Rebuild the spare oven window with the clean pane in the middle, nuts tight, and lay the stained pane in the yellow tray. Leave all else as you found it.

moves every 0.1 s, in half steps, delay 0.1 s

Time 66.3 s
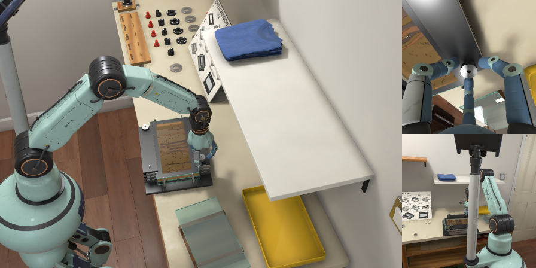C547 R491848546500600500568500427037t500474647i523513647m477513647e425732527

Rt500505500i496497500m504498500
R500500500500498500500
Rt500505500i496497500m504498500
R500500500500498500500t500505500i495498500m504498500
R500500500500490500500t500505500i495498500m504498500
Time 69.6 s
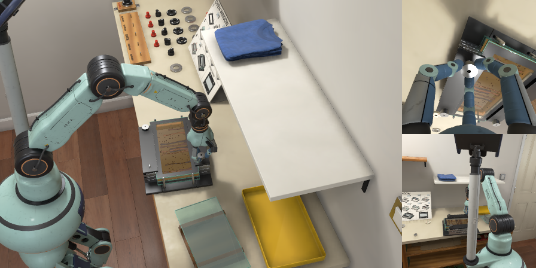C547 R491845547499600500400499497022t500481646i518508646m484510646e424730527

R459484576500560500500
R449492593500576500500
R443496601500582500500
R440498608500588502500
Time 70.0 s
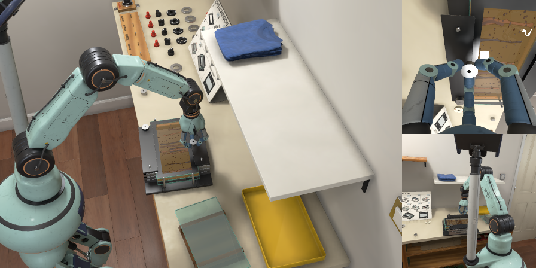C547 R483841562500600500408500538022t500481646i517509646m484509646e419727533

R442500607502588501500
R442502605502586501500
R440500608502588501500
R440500608500588500500
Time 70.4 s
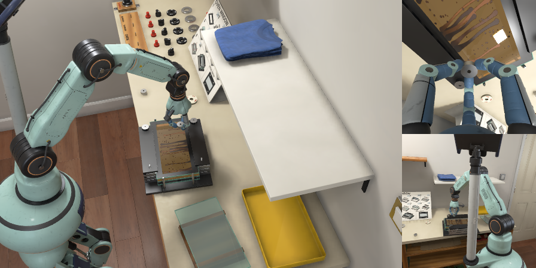C547 R470841585500600500450500587022t500481646i517509646m484509646e413727543

R440500608500588500500
R442500607502588501500
R442498605502588501500
R442500605502588501500
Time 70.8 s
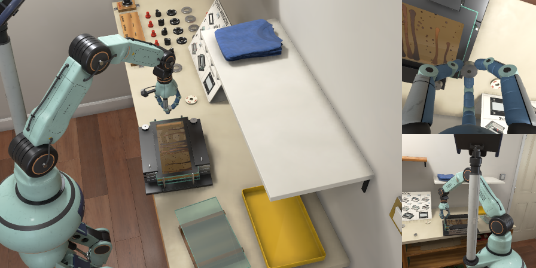C547 R457841609500600500514500599022t500481646i517509646m484509646e408730554

R440500606502588500500
R441500603502586500500
R443504603502584501500
R449510593502576501500
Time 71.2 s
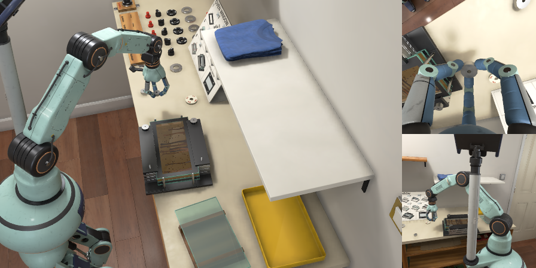C547 R443841632501600500572500569022t500481646i517509646m484509646e403737567

R459524574502562500500
R472538552502544500500
R485556531502526500500
R493568514500512500500
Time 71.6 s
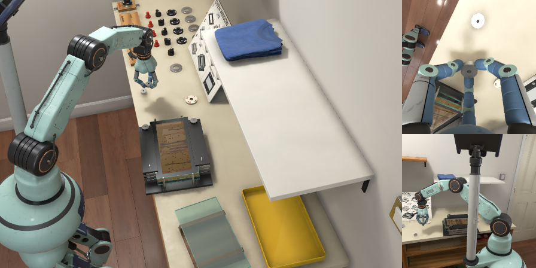C547 R434846649500600500596500529022t500481646i517509646m484509646e400747577

R499570502
R500568500
R502556500
R500542500
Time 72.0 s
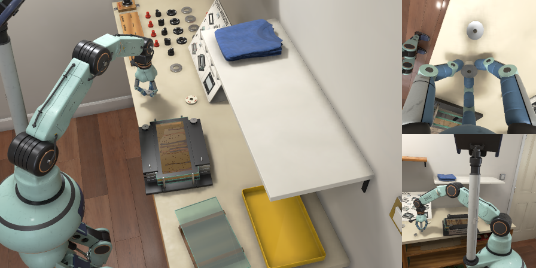C547 R433861650500600499597500524022t500481646i517509646m484509646e401756582

R500528500
R500516498
R500508498502500500500
R500502500t500516492i481488489m517490491
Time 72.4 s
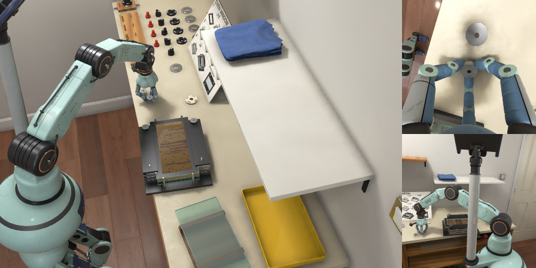C547 R433868650500600500597500524022t500481646i517509646m484509646e402760583

hold
hold
Rt500508496i490493495m509495496
Rt500499500i499500500m500499500
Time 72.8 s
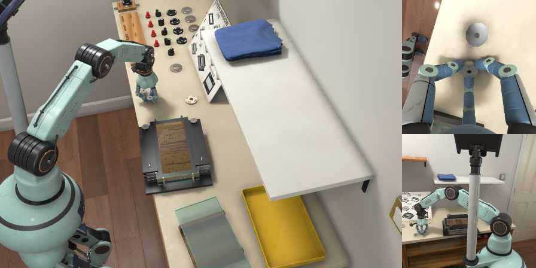C547 R433868650501600500597499524022t500481646i517509646m483509646e402760583

Rt500498500i502501500m498501500
Rt500496500i503502500m497502500
Rt500493500i505503500m494503500
Ri505503500m494503500
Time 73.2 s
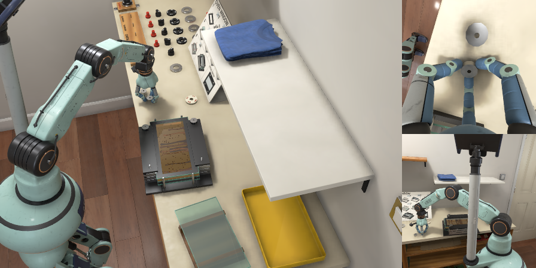C547 R433868650501600500597499524028t500478646i519511647m481511646e402760583

Rm496502500
Rt500499500
Ri500501500
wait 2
R500474500t500497500i503502500m497502500
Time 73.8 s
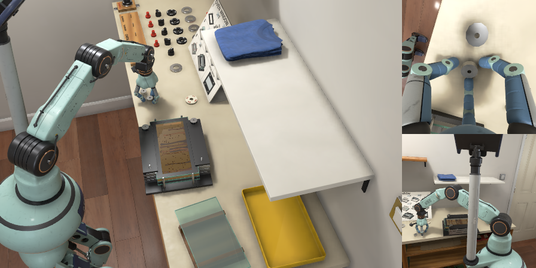C547 R433868650501600500597499524039t500472646i524514647m476513646e402760583

R500446500
R500428500t500497500
R500422498
R503422495498506500500
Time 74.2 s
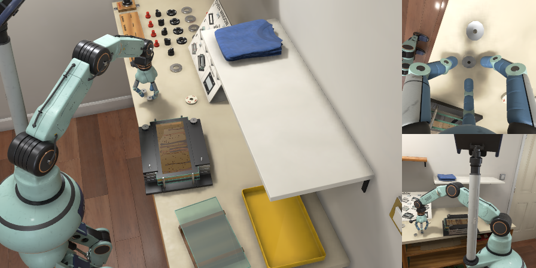C547 R433858650501600501597499524045t500470646i526515647m473515646e401754581

R510430489498514500500
R523442476500530502500
R535460460500550502500
R552478444500572500500
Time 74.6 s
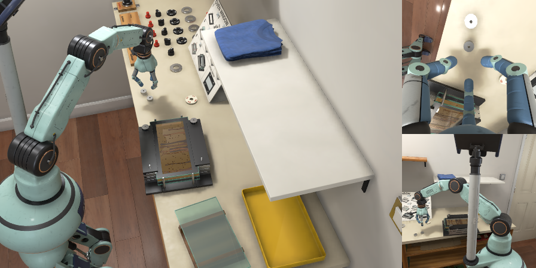C547 R436843648500600500599500512046t500469646i527516647m473515646e400745576

R564492433498588500500
R570498425500596500500
R569498423500600500500
R569500421500600500500
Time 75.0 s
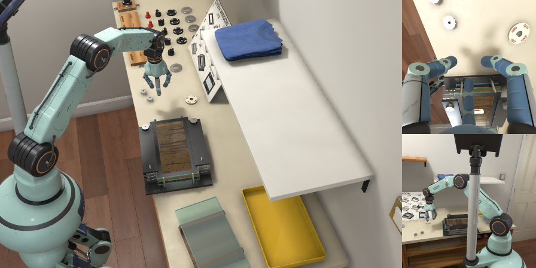C547 R449840634500600500587500451046t500469646i527516647m473515646e406740567

R569500423498600500500
R569500423498600500500
R571500422500598500500
R569500423500598500500
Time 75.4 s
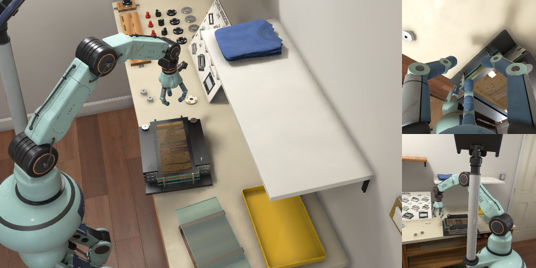C547 R464840617500600500529500404046t500469646i527516647m473515646e412737559

R566500426498596500500
R558500436498582499500
R549500447500568498500
R533500465500548500500
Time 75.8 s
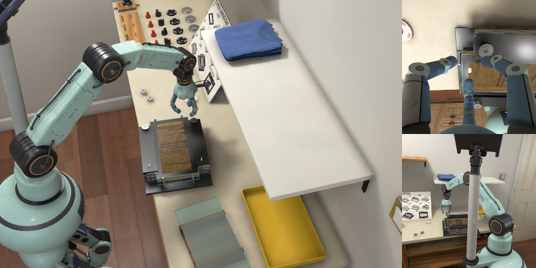C547 R477840602499600500467500406046t500469646i527516647m473515646e419738551

R518500481500528500500
R508500492500512498500
hold
R500500500498500500500
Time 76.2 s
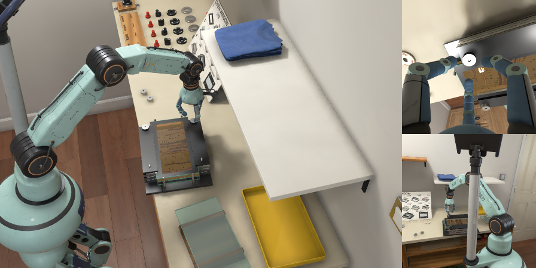C547 R483840595500600500439500421046t500469646i527516647m473515646e421738549

hold
hold
R500514500
R502530500
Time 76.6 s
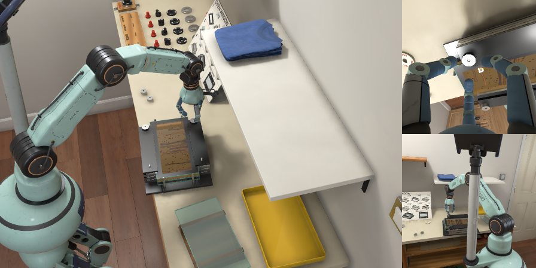C547 R483840595500600499438499421046t500469646i527516647m473515646e421738549

R502536500
R502532500
R500524500502500500500
R500518500
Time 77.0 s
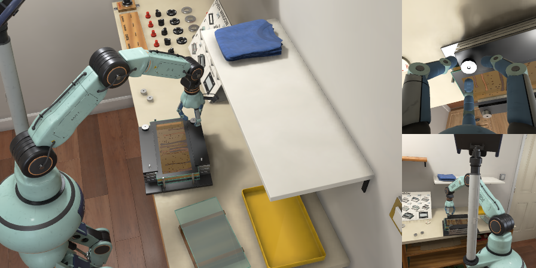C547 R484846595500600499439499421046t500469646i527516647m473515646e423742550

R500510500
hold
hold
hold
Rt500505500i496497500m504498500
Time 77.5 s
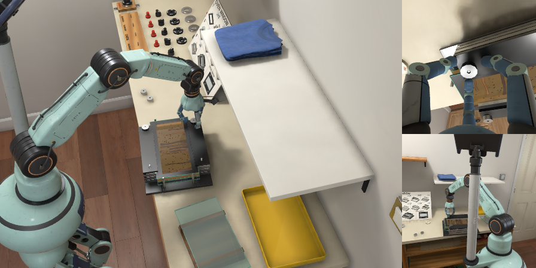C547 R484849595500600500438500421046t500469646i527516647m473515646e423742550

R500500500500498500500
Rt500505500i496497500m504498500
R500500500500498500500t500505500i495497500m504498500
Rt500505500i495498500m504498500
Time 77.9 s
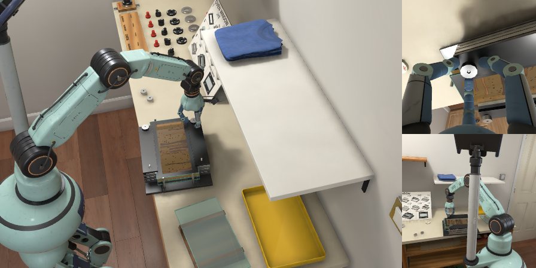C547 R484849595500600500439500421037t500474646i523513647m477513646e423742550

R500500500500498500500t500505500i495498500m504498500
R500500500500496500500t500505500i495497500m504498500
R500500500500494500500t500505500i496497500m504498500
R500500500500488500500t500499500i498498500m504498500
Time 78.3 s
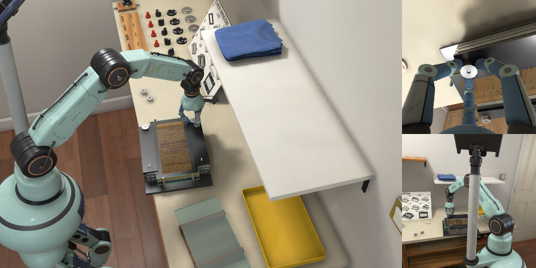C547 R484849595500600500441500419026t500480647i518510647m481511647e423742550

R500500500500478500500t500505498i494496497m506497498
R500500500500466500500t500513493i484490490m515491491
R500500500500454500500t500520490i477486485m523488486
R500500500500444500500
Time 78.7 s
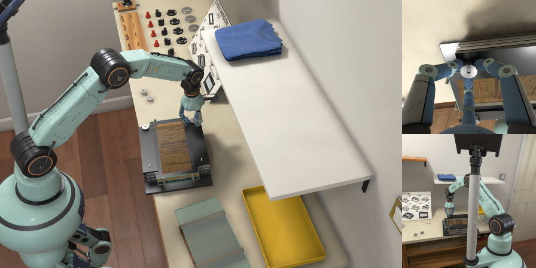C547 R484849595500600500459500409023t500481646i516510646m482509646e423742550

R500498500500434500500t500518491
R500498500500416498500
R500498500500402498500t500519490i478485485m523488486
R500498498500396500500t500520490i477485484m524488485
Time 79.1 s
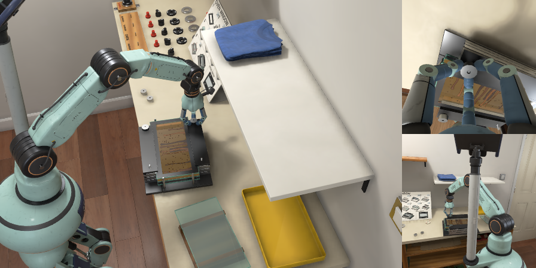C547 R484849595500600500514500401022t500481646i516510646m483509646e423742550

R500498498500394500500t500521489i476484483m525487484
R500498498500392500500
R500498500500394500500
R502498500500394500500
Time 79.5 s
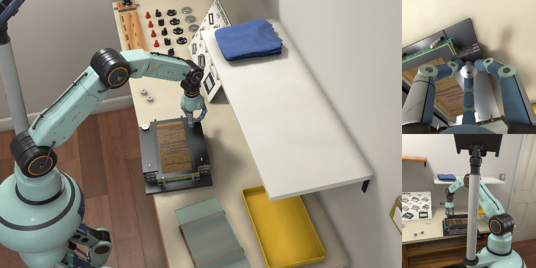C547 R484849595500600500581500441022t500481646i516509646m483509646e423742550

R501498498500394498500
R501498498500394498500
R502498500500392500500
R502498500498394500500
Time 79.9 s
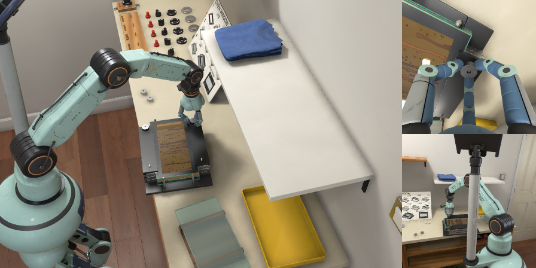C547 R484849595500600500598500517022t500481646i516509646m483509646e423742550

R501498498500394498500
R502498500500396500500
R502498500500394500500
R502498500500392498500
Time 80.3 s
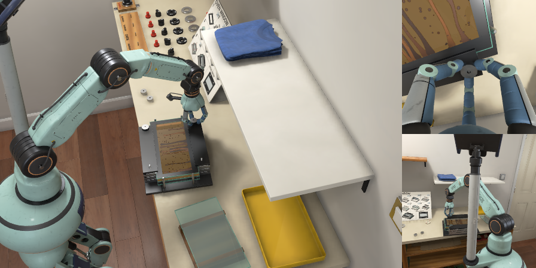C547 R484849595499600500556500583022t500481646i516509646m484510646e423742550

R502498500500392498500
R502498500500396500500
R502498500500396500500
R502498500500392498500
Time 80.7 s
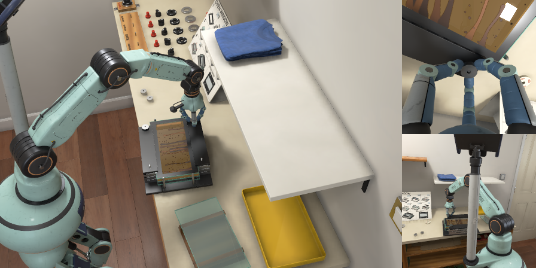C547 R484849595499600500480500598022t500481646i516509646m484510646e423742550

R502498500500392498500
R502498500500392500500
R502498500500394500500
R500498500500396500500
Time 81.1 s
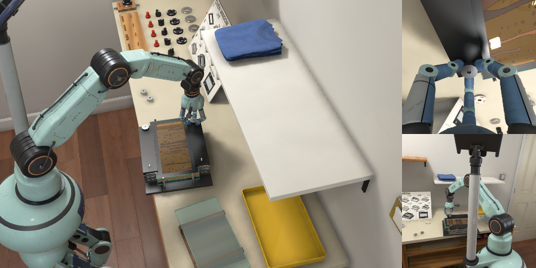C547 R484849595499600500415500553022t500482646i516510646m483510646e423743550

R500498500500392498500
R500498500500394498500
R500498500500402500500
R500498500500440500500
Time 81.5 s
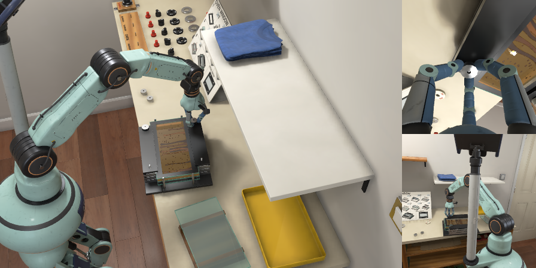C547 R484849595500600500401500485022t500482646i516510646m483510646e423742550

R500498500500478500500
hold
hold
hold
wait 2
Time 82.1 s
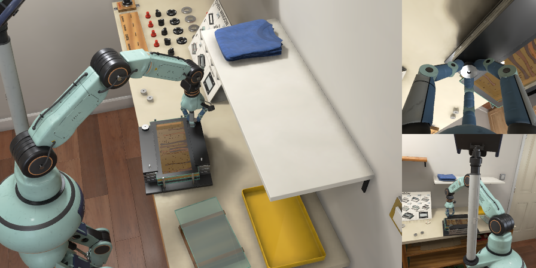C547 R484849595500600500409500459022t500482646i516510646m483510646e423742550

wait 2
Rt500511495i487491493m513492493
R500496500500510500500t500501500i499500500m501500500
R500496500500548500500t500498500i502501500m498501500
R500498500500586500500t500496500i503502500m497502500
R498500500502604500500t500494499i505503499m495502499
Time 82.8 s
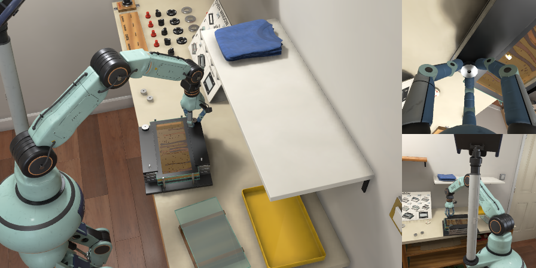C547 R484848595500600500402500482027t500479647i519510647m482512646e423742550

R498500500502610500500t500494500m495502500
R498500499500612502500t500497500i503502500m497501500
R500500500500608502500m499500501
R500502500500608500500
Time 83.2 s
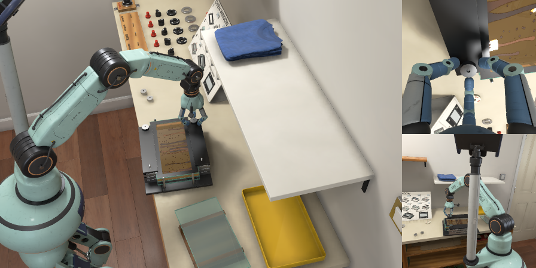C547 R483848595500600500421500561037t500474646i523513646m477513646e423742550

R500500500500608500500
R500500500500608502500
R500500500500608502500
R500500500500610500500
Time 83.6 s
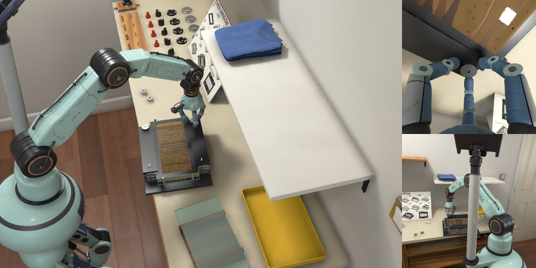C547 R483848595500600500490500600037t500474646i523513646m477513647e423742550

R500500500500610500500
R500500500500608500500
R500500500500608500500
R500500500500610500500
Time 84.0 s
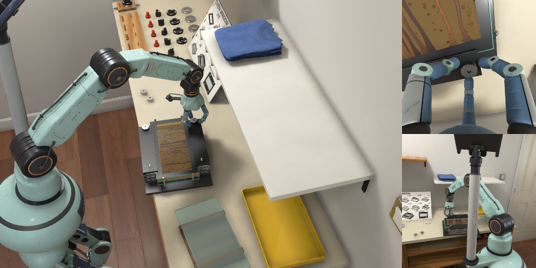C547 R484848595500600500567500575037t500474646i523513646m477513647e423742550

R500500500502610500500
R500500500502608500500
R500500500500608502500
R500500500500608502500
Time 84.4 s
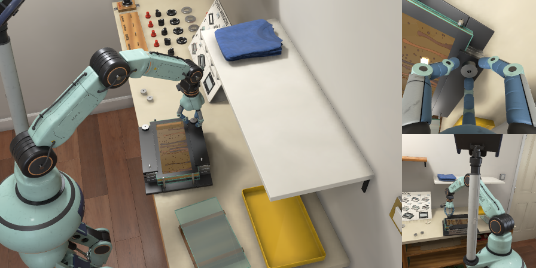C547 R483848595500600500600500501037t500474646i523513646m477513647e423742550

R500500500500608500500
R500500500500610500500
R500500500500608500500
R500500500500608500500
